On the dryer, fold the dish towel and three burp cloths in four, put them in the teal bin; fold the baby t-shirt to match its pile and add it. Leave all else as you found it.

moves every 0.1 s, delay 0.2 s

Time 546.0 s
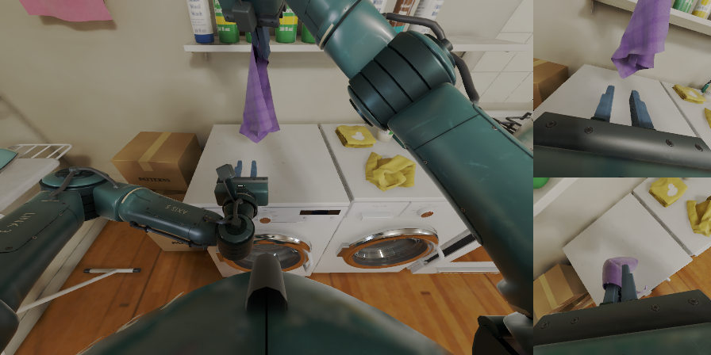C544 R496524371522583552589504455002e535518304 L483576339501509600600500499026e410563301 E500545

R506509497499513503500e502497500
R507509497499513503500e502497500
R506509497498513503500e502497498
R506509497498513503500e500496499
R506509497498513503500e500497499
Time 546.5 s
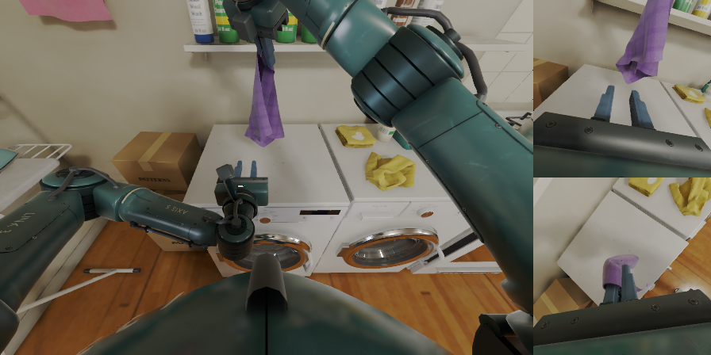C544 R499528370529585544577507436002e535516304 L483577339501509600600500499026e410563301 E500545

R506509497498513503500e501497498
R506508497499513503500e501497499
R505508497499513503500e500498499
R505508497499512503500
R505507497499511503500
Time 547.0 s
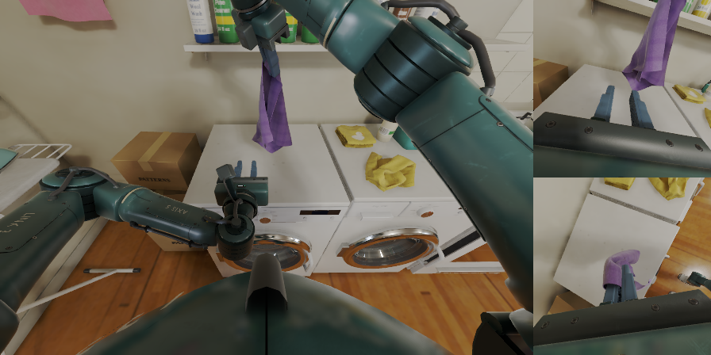C544 R502532368534588535559509420002e536515303 L483576339501509600600500499026e410563301 E500545

R505507497499510502500e500499501
R504507498498510502500e499497498
R503506498499509502500e500497499
R503505498499508502500e501499499
R503504498499506502500e501499500
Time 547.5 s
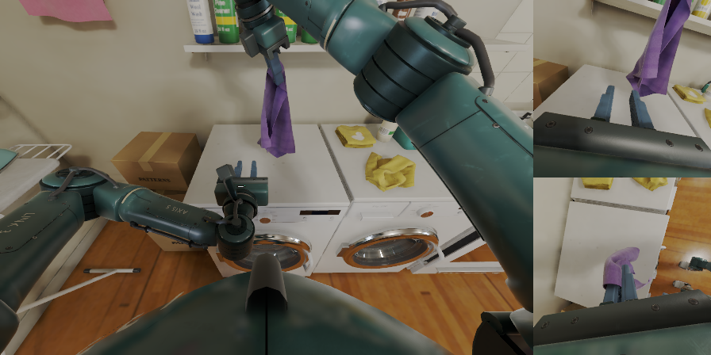C544 R505537367535590526542510410002e536515303 L483577339501509600600500499026e410563301 E500545

R502503498499505502500e501499500
hold
hold
hold
hold
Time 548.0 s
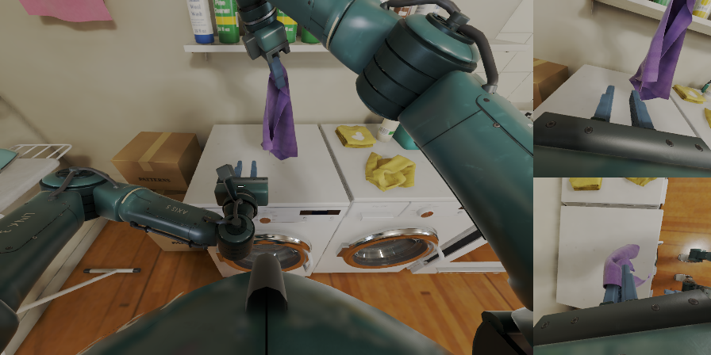C544 R506538366535591522534510406002e536514303 L483577339501509600600500499026e410563301 E500545

hold
hold
hold
hold
hold
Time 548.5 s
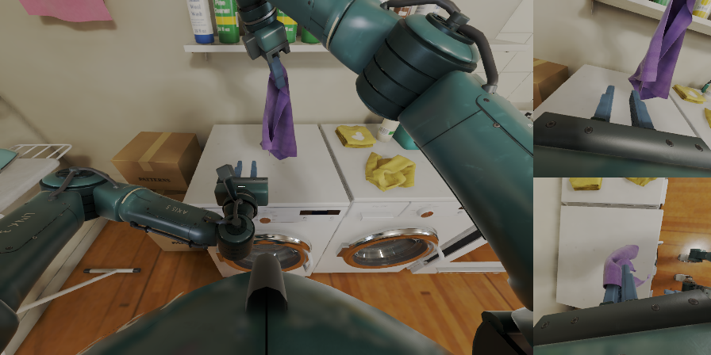C544 R506538366535591522534510406002e536514303 L483577339501509600600500499026e410563301 E500545

hold
hold
hold
hold
hold
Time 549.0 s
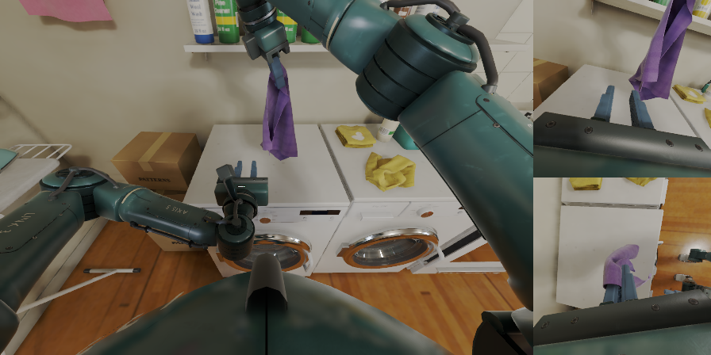C544 R506538366535591522534510406002e536514303 L483577339501509600600500499026e410563301 E500545

hold
hold
hold
hold
hold
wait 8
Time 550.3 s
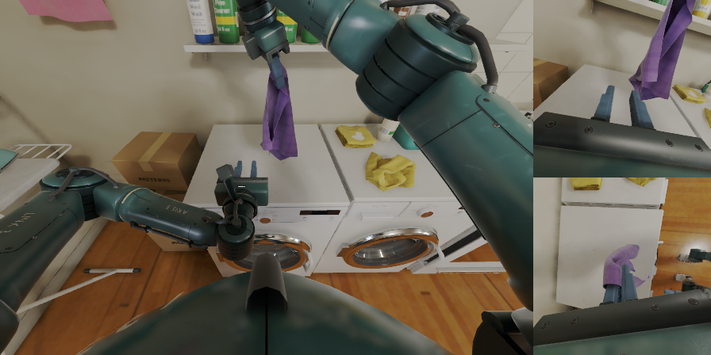C544 R506538366535591522534510406002e536514303 L483577339501509600600500499026e410563301 E500545

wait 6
L504498501499498500500
L508497501498495500503
L511495501497493500500e525502508
L513494502497492500500
R500500500 L516491502497491499500e532512504
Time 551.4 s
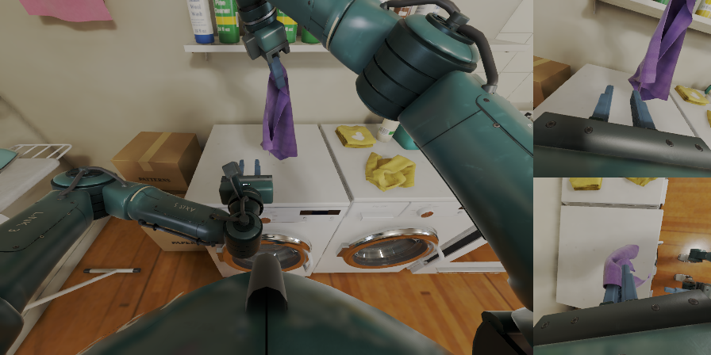C544 R506538366535591522534510406002e536514303 L485576340496511599600500504029e413564302 E500545

L519491502496491499503e534542489
L518490502495490499500e541562475
L516491503495489499500e548558469
R500500500 L514493506495489499500e548537475
L512496509495489499500e542518483
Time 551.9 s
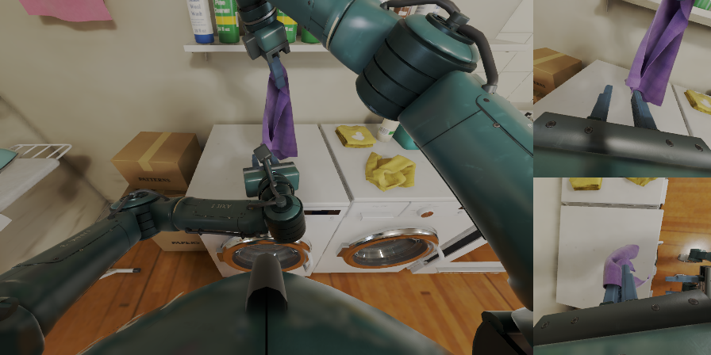C544 R506538366535591522534510406002e536514303 L493572341481518597598500519032e431578299 E500545

L510498510496490498500e536508489
L510498510496492498500e532503492
L509498508496493499500e526500494
L507498506497495499500e520499495
L504499503499497499500e512499497
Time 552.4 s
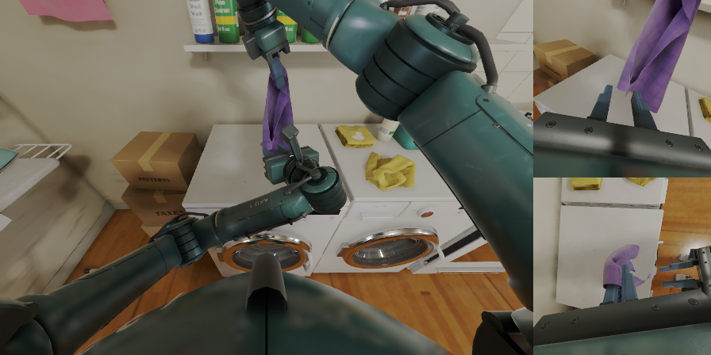C544 R506538366535591522534510406002e536514303 L500570345463529588592500538032e453589290 E500545

Le504500499
hold
L499499501500500500500
hold
hold
L499502503
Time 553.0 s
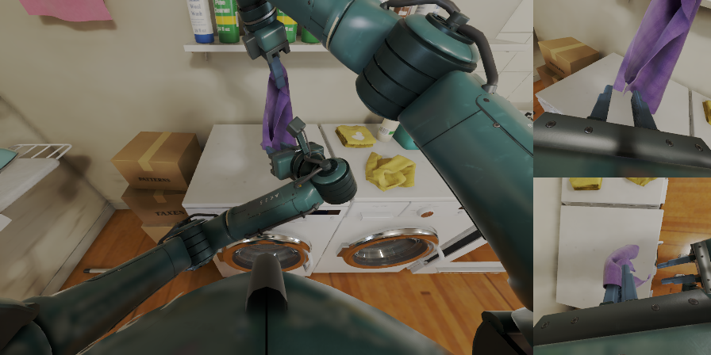C544 R506538366535591522534510406002e536514303 L501569346460531586591500542032e458588289 E500545

L497503507e499504496
L494505512e497505496
L493505514
L492506516
L493505516
